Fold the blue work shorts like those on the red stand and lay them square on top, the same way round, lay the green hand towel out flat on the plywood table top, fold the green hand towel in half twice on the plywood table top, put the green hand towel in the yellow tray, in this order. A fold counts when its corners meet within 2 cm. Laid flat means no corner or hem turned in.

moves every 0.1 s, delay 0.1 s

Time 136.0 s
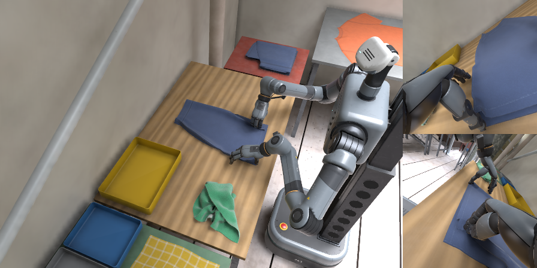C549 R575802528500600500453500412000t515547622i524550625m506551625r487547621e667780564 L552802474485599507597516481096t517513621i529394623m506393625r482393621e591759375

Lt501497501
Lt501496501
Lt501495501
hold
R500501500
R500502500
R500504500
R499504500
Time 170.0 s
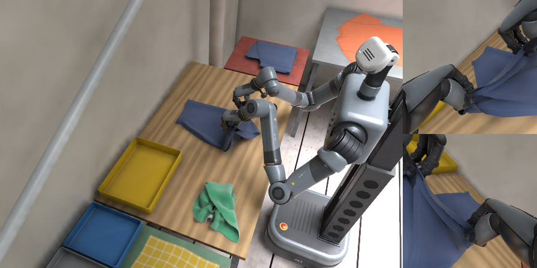C549 R547773536497600501402497520000t517535623i524549624m506549625r487547621e641780550 L533767495496600502585504448000t517462623i524445624m506446625r487452621e580774412

R487495505 L485493505
R489496504 L487494504
R491497503 L490496503
R494498502 L493497502
L497499501
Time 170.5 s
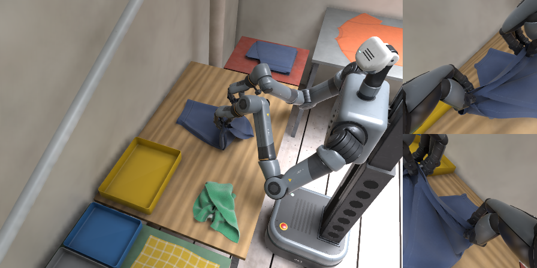C549 R541770538497600501402497520000t517535623i524549624m506549625r487547621e635777551 L525764498496600502585505448000t517462623i524445624m506446625r487452621e575771416

hold
hold
hold
hold
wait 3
R497500501 L497500501
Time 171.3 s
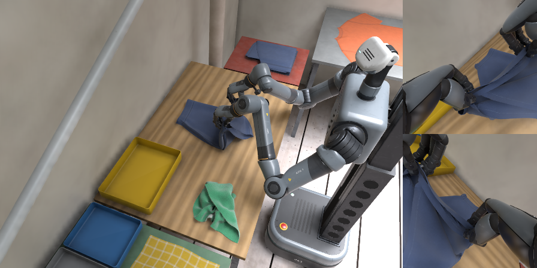C549 R540770538497600501402497520000t517535623i524549625m506549625r487547621e635777551 L525764498496600502585505448000t517462623i524445624m506446625r487452621e575770416

R494500502 L493501502
R491500503501500501500 L489502503
R489501503 L486503504501500501500
R487502504501499502500 L485504505
R485503505 L484505505501499501500
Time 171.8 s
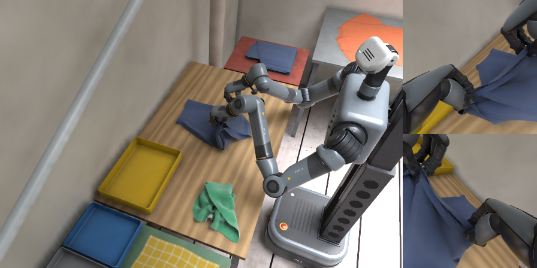C549 R536771540496600502402496520000t517535623i524549625m506549625r487547621e633775551 L520765499495600503585506448000t517462623i524445624m506446625r487452621e574769417

R485504505500500502500 L483506505
R485504505500500502500 L482507506500500501500
R486506505 L483508505
R487507505 L484509505
R487508504 L485510505
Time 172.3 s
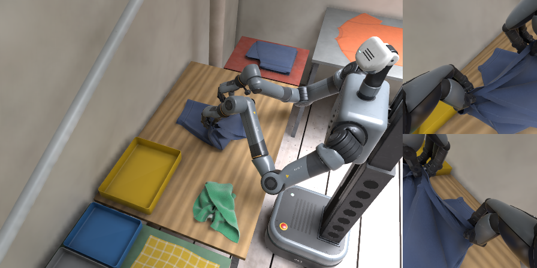C549 R528774543494600503402494519000t517535623i524549625m506549625r487547621e630773552 L511769503494600503585506448000t517462623i524445624m506446625r487452621e572768420

R487509504 L485510505
R487510505 L485511505
R488510505 L486511505
R488510504 L486512505
R488511504 L486512504
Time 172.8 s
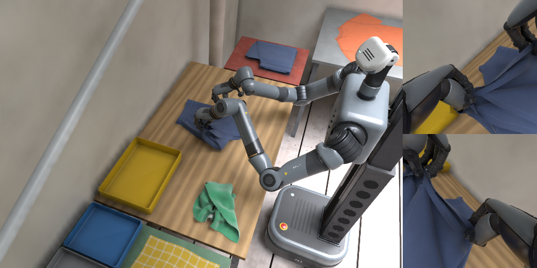C549 R521779545494600503402493519000t517535623i524549625m506549625r487547621e628771552 L503775506494600503585506448000t517462623i524445624m506446625r487452621e571766422

R489512504 L486513504
R489512504 L487513504
R489511503 L487513504
R490511503 L488514504
R490513503e497495505 L489515504
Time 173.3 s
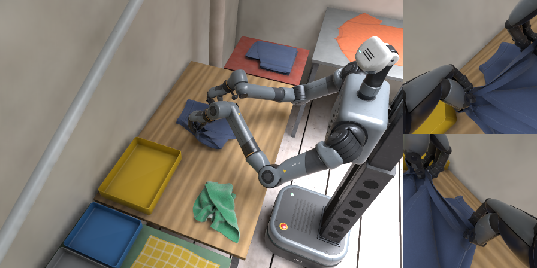C549 R515785547494600503402493519000t517535623i524549625m506549625r487547621e625770551 L495783508494600503585506448000t517462623i524445624m506446625r487452621e570765425

R491514504e497494507 L489515504
R492513504e497495507 L489516503
R492514503e497496503 L490516503
R493515503 L492517502
R494514502 L493517502
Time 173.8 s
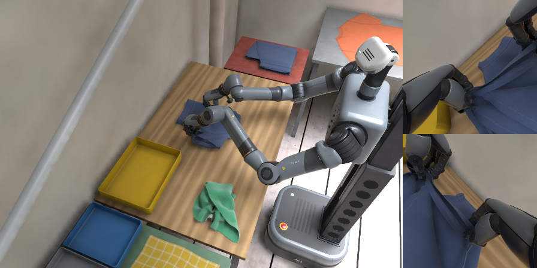C549 R510793549494600503402493520000t517535623i524549625m506549625r487547621e624767553 L490791511494600503585506448000t517462623i524445624m506446625r487452621e569765429

R495514502 L494517502
R496512502 L495514502
R497510501 L496511501
R498507500 L498508500
R499504500 L499505500
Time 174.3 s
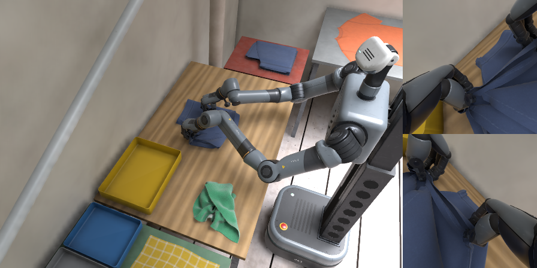C549 R507799550494600503402493520000t517535623i524549625m506549625r487547621e623767552 L487799512494600503585507448000t517462623i524445624m506446625r487452621e570765431

hold
hold
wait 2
R499501501
R498502502
R497502502
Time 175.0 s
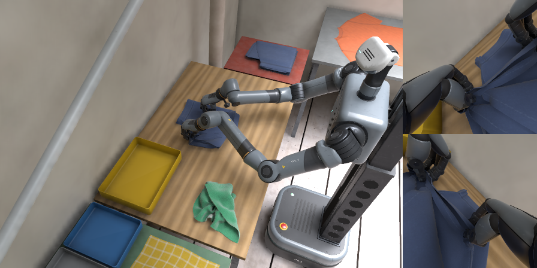C549 R507800550494600503402493520000t517535623i524549625m506549625r487547621e622767552 L487800512494600503585507448000t517462623i524445624m506446625r487452621e570765431

R497502502
R497501502501500500500
R498501502
R498501502
hold
